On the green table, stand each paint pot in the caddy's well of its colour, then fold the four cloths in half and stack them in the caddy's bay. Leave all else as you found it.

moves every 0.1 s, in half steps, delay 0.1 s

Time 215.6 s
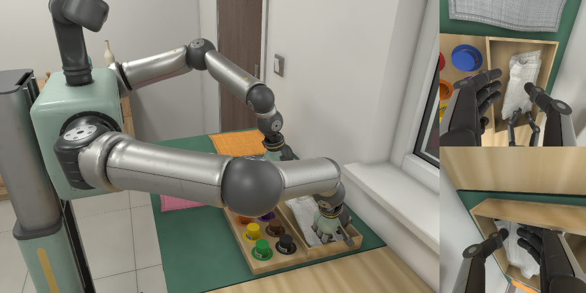C527 R579672442529588537411539476013t500483645i523515646m500514646r477515646e509578367 L548654482526596508593473526040t500530645i523473647m500472647r477472647e482560527

R505498505
R505498505
R504498507
R504498507
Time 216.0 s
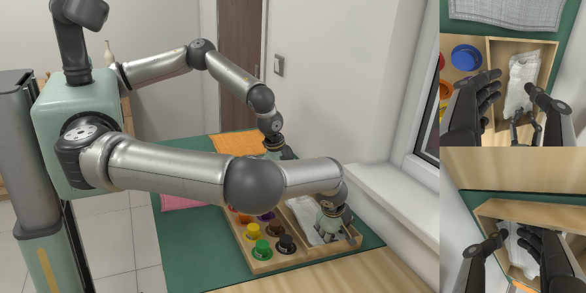C527 R581672443529588537411539476013t500483645i523514646m500514646r477515646e510578368 L548654482526596508593473525040t500530645i523473647m500472647r477472647e482560527

R504498507
R504498507
R502498507i500501501
R501496504
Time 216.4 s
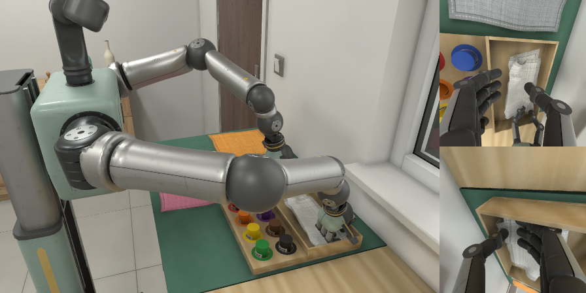C527 R583672445529588537411539476013t500483645i523514646m500514646r477515646e511578370 L548654482526596508593473526040t500530645i523473647m500472647r477472647e482560528

hold
R499498502
Ri500501500
hold
hold
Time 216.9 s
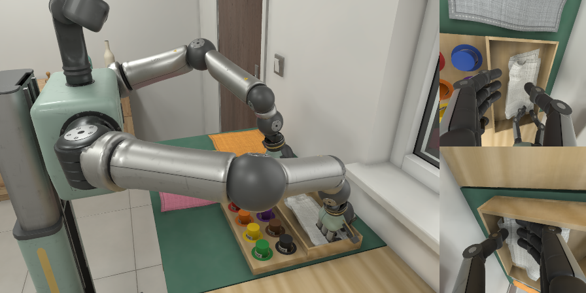C527 R583672445529588537411539476013t500483645i523514647m500514646r477515646e511578371 L548654482526596508593473526040t500530645i523473647m500472647r477472647e482560528

R498494501
R498490501
R496484501
R495482503
R492478506495500503500
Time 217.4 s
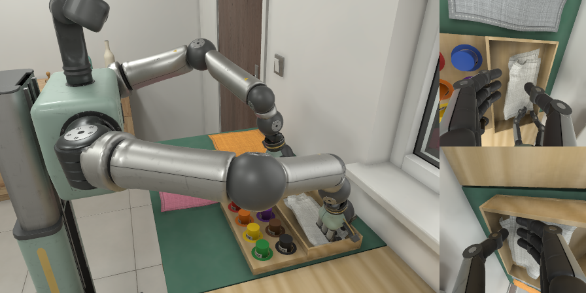C527 R583670445529588537411539476013t500483645i523515647m500514646r477515646e511577370 L548654482526596508593473526040t500530645i523473647m500472647r477472647e482560528

R485476510493502504500t500498500i500502500m500502500r500502500
R479472517486504507500t500495500i500505500m500506500r500506500
R472472519479504509500t500491500i500508500m500509500r500509501e514462556
R470470521478504511500t500489500i500511500m500511500r500511500
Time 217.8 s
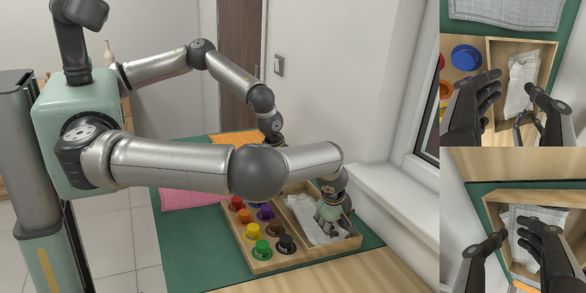C527 R580666447526591531410535475016t500482645i523516647m500516646r477516646e512573373 L548654482526596508593473526040t500530645i523473647m500472647r477472647e482560528

R468470520478506513500t500491500i500509500m500509500r500509500
R468470520476506512500t500494500
R470470521477506510500
R475476516481504509500
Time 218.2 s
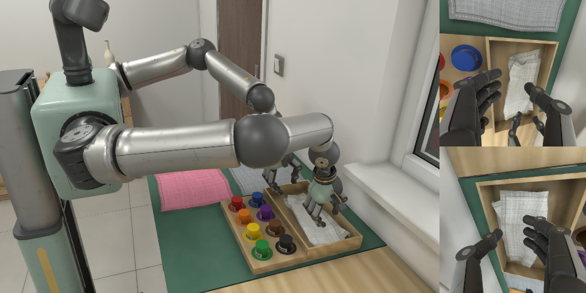C527 R573659451518598512406521473038t500472645i523527647m500527647r477527646e514564390 L548654482526596508593473526040t500530645i523473647m500472647r477472647e482560527

R480482511488502507500
R488490505493502502500
hold
hold
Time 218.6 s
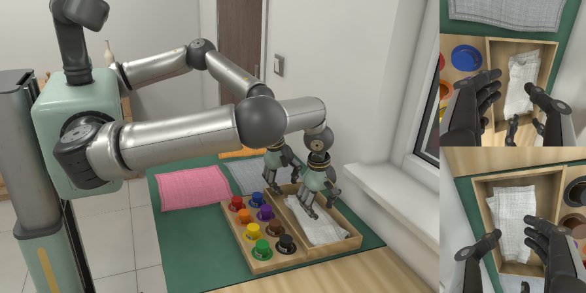C527 R570656453515599504405515474039t500471645i523528647m500528647r477528646e515562395 L548654483526596508593473526040t500530645i523473647m500472647r477472647e482560527

hold
hold
hold
R486498513499500502500 L485496519499500502500
R476496527t500498500i500502500m500501500r500501500 L471496538499500504500t500502500i500498500m500498500r500498500
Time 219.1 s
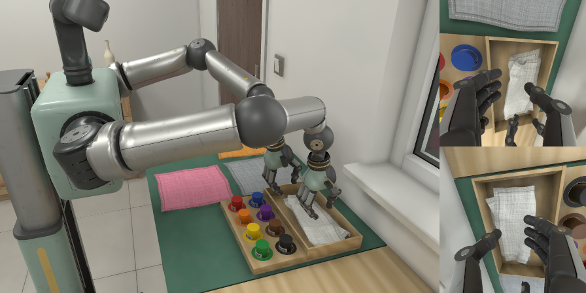C527 R569656453514599504405515474039t500471645i523528647m500528647r477528646e515562396 L547654484525596508593474525040t500530645i523473647m500472647r477472647e482559529

R464492542499498502500t500495500i500505500m500505500r500505500 L457494559497500505500t500505500i500494500m500495500r500495500
R455488550499498502500t500494500i500506500m500506500r500506500 L447494573496500507500t500506500i500494500m500494500r500494500
R450488555499500504500 L441494580497500510500e471486577
R451490553 L441494580497500510500e466484574
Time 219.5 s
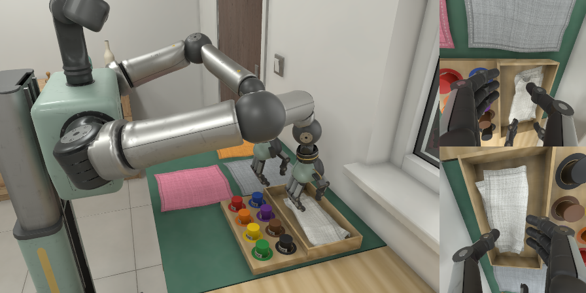C527 R561654464512599504404513473049t500466645i523533647m500533647r477533646e515561401 L537653498520598505594479526050t500534645i523467647m500467647r477467647e476556546

R451490553499500504500 L444494578498500508500
R453490552 L442494578497500510500
R452488554499500504500 L442494578497500510500
R451490551 L442494578499500510500
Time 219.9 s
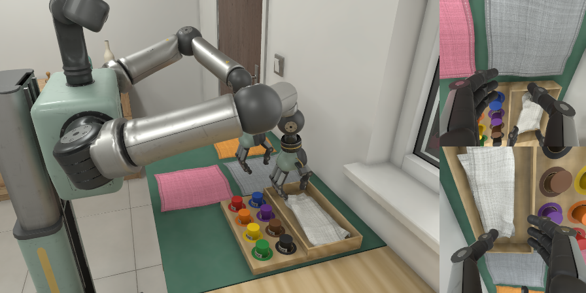C527 R550653476510599503404510473051t500465645i523534647m500534647r477534646e514560409 L524652515514599503595486526052t500535645i523467647m500466647r477466647e467554563

R451490553499498504500e491488549 L442494578499500510500
R449492551e486478552 L443496574498500508500
R441496544499500504500e489484542 L442500561498500508500
R430502535499500504500 L444504547498500506500
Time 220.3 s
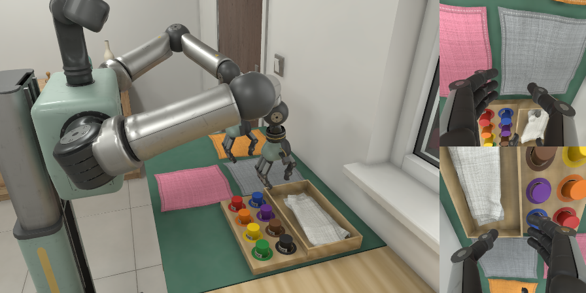C527 R541651486508600502404508473051t500465645i523534647m500534647r477534646e513557416 L513652530509600502596491527052t500536645i523467647m500466647r477466647e458554574

R426508528499500504500 L448508534498500506500
R421512524498500506500 L447510527500500506500
R421512524498500506500 L447510527501500504500
R419510526501500504500e495506528 L445510527499500504500e464506526
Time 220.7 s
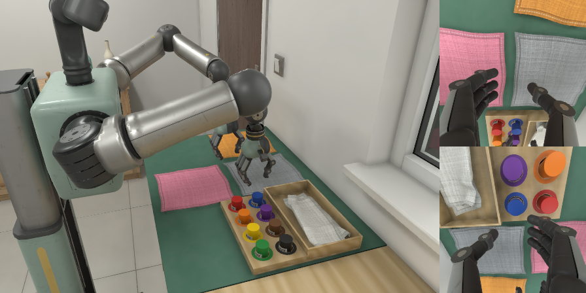C527 R525653493504600501404504473051t500465645i523534647m500534647r477534646e512557422 L502654538505600501596495526052t500536645i523467647m500466647r477466647e449556582

R419512526501500504500e487490534 L443510528498500506500
R421512524498500506500e486492536 L448512525
R428516520e491506535 L453516522499500504500
R440520517499500504500 L460522518499500504500
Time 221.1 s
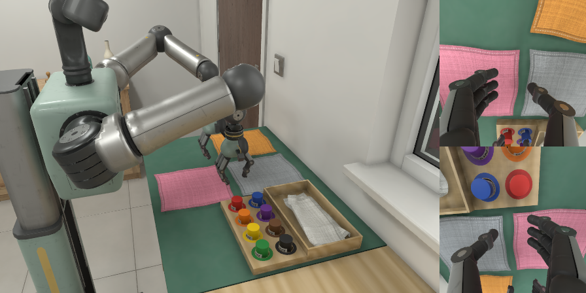C527 R507657499501600500404501473051t500465645i523534647m500534647r477534646e509556429 L490657544502600500596498526052t500536645i523467647m500466647r477466647e440557589

R460530512 L475530510
R474538505 L485538502501500502500
R481540503501500502500 L490540497
R481540501 L492538498
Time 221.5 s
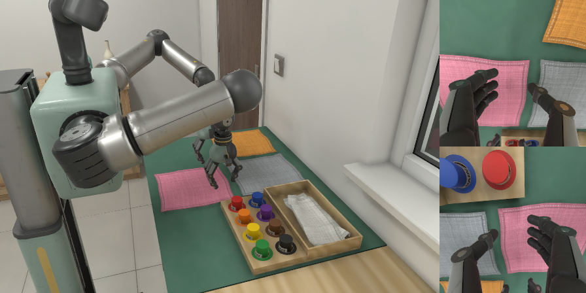C527 R499664502500600500404500473051t500465645i523534647m500534647r477534646e509561435 L485664546500600500596501526052t500536645i523467647m500466647r477466647e437561592

R485532500 L492532498
R487522501 L492522498
R492510500 L494510498
hold
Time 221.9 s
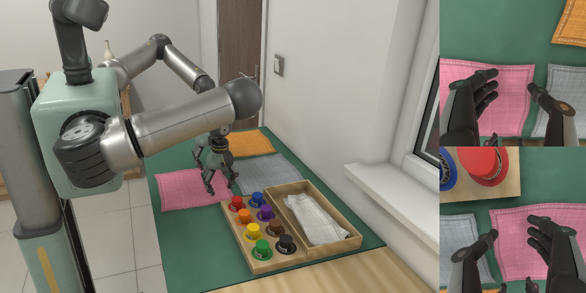C527 R496670502499600500404499473051t500465645i523534647m500534647r477534646e509566437 L483671546500600500596501526052t500536645i523467647m500466647r477466647e438565592

hold
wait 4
R501500496 L501498496
R502500494 L502498494
hold
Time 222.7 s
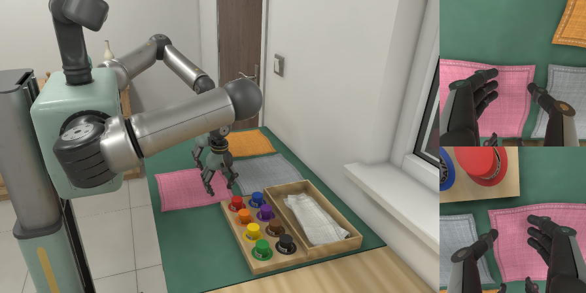C527 R496671502499600500404499473051t500465645i523534647m500534647r477534646e509566437 L484671546500600500596500526052t500536645i523467647m500466647r477466647e438566592

L499498496
R499498498
hold
R499500498 L499500498
R499504496 L499504498
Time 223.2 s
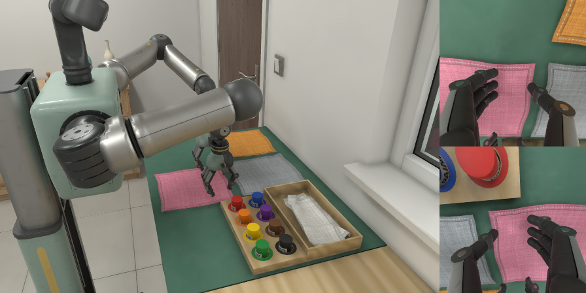C527 R497671502499600500404499473051t500465645i523534647m500534647r477534646e509566436 L484671546500600500596500526052t500536645i523467647m500466647r477466647e439565592

R501510496 L497508497499498502500
R501514496 L495514497
R501516496498500499500 L497516497
R501514496 L497514497
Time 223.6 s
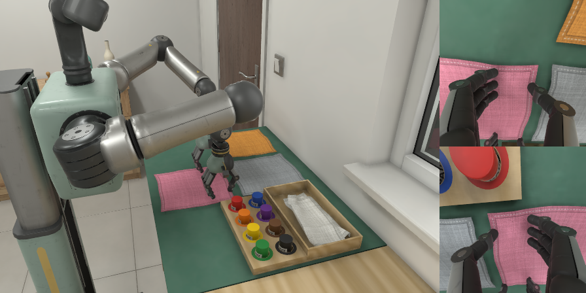C527 R497673501499600500404499473051t500465645i523534647m500534647r477534646e509568437 L483674545499600499596502527052t500536645i523467647m500466647r477466647e439567592

R499512498 L499510498
R499510498 L499508498
R499506498 L499506498
R499504498 L499504498
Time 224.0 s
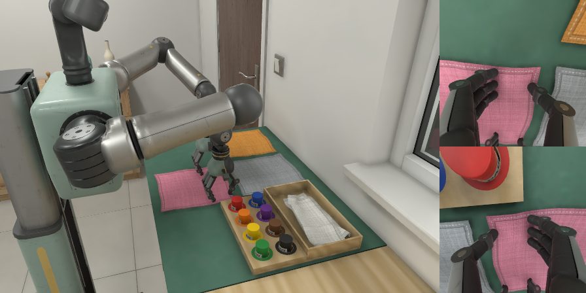C527 R497676501499600499404499473051t500465645i523534647m500534647r477534646e509570438 L483676545499600499596501527052t500536645i523467647m500466647r477466647e440568592

Rt500499500
R499504498 Li500499500
Rt500499500
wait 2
R501504498 L501504498
R502504499t500505500i500497500m500498500r500498500 L502504499t500495500i500502500m500503500r500503500
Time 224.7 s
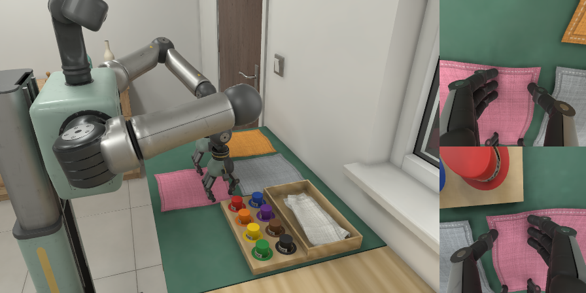C527 R497676501499600499404499473051t500465645i523534647m500534647r477534646e509570438 L483676545498600499596502527052t500536645i523466646m500466646r477466647e440569592

R504504499t500511498i500494499m500494499r500495499 L502504499t500489498i500506499m500506499r500506499
R504504499t500516497i500490499m500491499r500491499 L504504499t500483497i500509499m500509499r500510499
R504504499t500516496i500489498m500491499r500491499 L506504500t500484496i500510498m500510498
Rt500514497i500489498m500492499r500492499 L508502500t500488497i500509499m500512499r500511499
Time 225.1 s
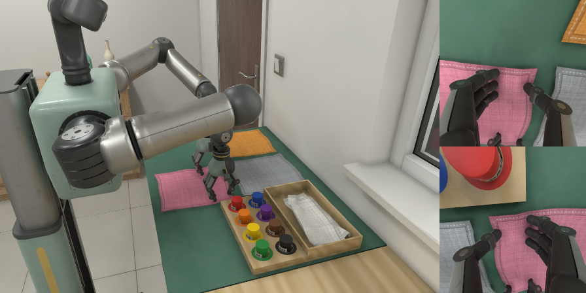C527 R498676502499600499404499473032t500477643i523532646m500526646r477527646e509570438 L483677545498600499596502527036t500523643i523473645m500470646r477468646e441569592

R506502500t500510497i500487498m500493499r500493499 L508502500t500491498i500508499m500511499r500513498
R506502500t500508499i500489499m500493499r500493499 L508502500t500493498i500507499m500508499r500514498
R506502500t500505500i500492500 L508502502t500494499i500506500m500506499r500514498
R506502500t500491505i500503502m500503502r500503502 Lt500495500i500505500m500505500r500511499
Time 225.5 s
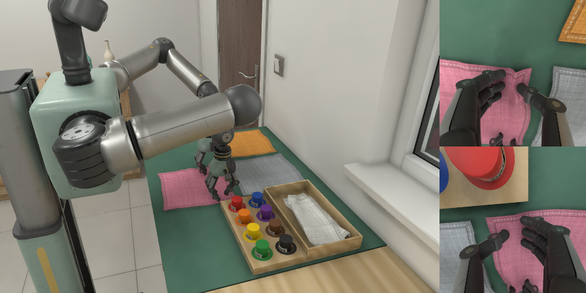C527 R499677502499600499404498473019t500486640i523520645m500522645r477520645e509570438 L485677546498600499596502527017t500515640i523480644m500480645r477474646e441569591

R506502500t500492504i500503501m500502501r500504502 L504502499r500509499
R506502500t500492503i500503501m500501501r500502501 L506502500i500503500m500503500r500508499
R504504499t500497502m500501501r500501501 L506502500i500503500m500503500
R506504500t500501500i500499500m500498500r500499500 L506502502t500502502i500501501m500501501r500506500
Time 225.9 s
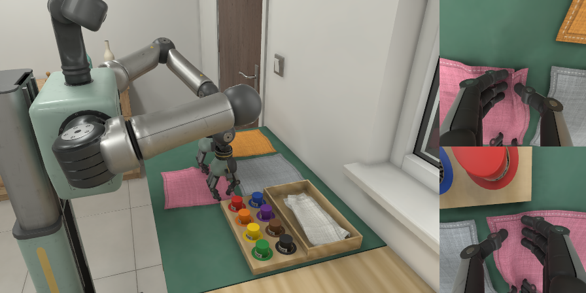C527 R499676502499600499404498473023t500482643i523523646m500523646r477521646e509570438 L486677546498600499596502527009t500511641i523484645m500484645r477479645e442569591

Rt500505499i500496499m500496499r500497499 Lt500504502i500500501m500500501r500504500
Rt500507498i500494499m500494499r500495499 Lt500505503m500499501
R502504499501502498500t500506498i500495499 Lr500504500
Rt500503499 Lt500504502i500500501
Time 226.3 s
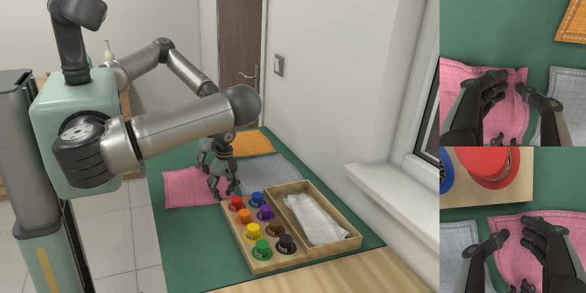C527 R500677502498600499404498473020t500487643i523521646m500524646r477519646e509570438 L486677546498600499596502527012t500514643i523484646m500484646r477480646e442569591

Rt500491503i500500501m500495500r500502501 Lr500503500
Lt500502501r500504500
R504498499m500494500 L504504501t500498499i500502499m500502499r500506499
R504492499t500493502m500493500 L506504502t500494498i500504499m500504499r500508499
